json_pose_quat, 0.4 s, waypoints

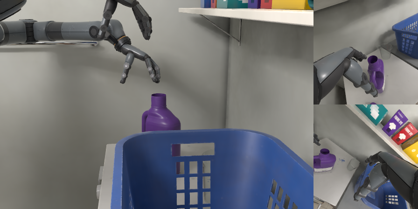R 552 -17 1358, 0 0 -100, 100 0 0, 96, tips 17 -13 122, 29 106 124, 6 107 125, -18 107 121. L 600 276 1178, 0 -35 -94, -98 18 -6, 96, tips 17 14 122, 29 -102 125, 6 -107 125, -18 -107 121. Camera 559 -998 1428, 8 96 -26, 100 -8 -1
{"right": {"position": [0.552, -0.017, 1.358], "rotation": [0.001, -0.707, -0.707, 0.000], "gripper": 0.096, "thumb": [0.017, -0.013, 0.122], "index": [0.029, 0.106, 0.124], "middle": [0.006, 0.107, 0.125], "ring": [-0.018, 0.107, 0.121]}, "left": {"position": [0.600, 0.276, 1.178], "rotation": [0.115, 0.627, -0.758, 0.137], "gripper": 0.096, "thumb": [0.017, 0.014, 0.122], "index": [0.029, -0.102, 0.125], "middle": [0.006, -0.107, 0.125], "ring": [-0.018, -0.107, 0.121]}}

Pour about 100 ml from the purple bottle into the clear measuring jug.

{"right": {"position": [0.552, -0.016, 1.358], "rotation": [0.000, -0.707, -0.708, 0.000]}, "left": {"position": [0.575, 0.300, 1.147], "rotation": [0.147, 0.743, -0.591, 0.279], "index": [0.029, -0.106, 0.123]}}
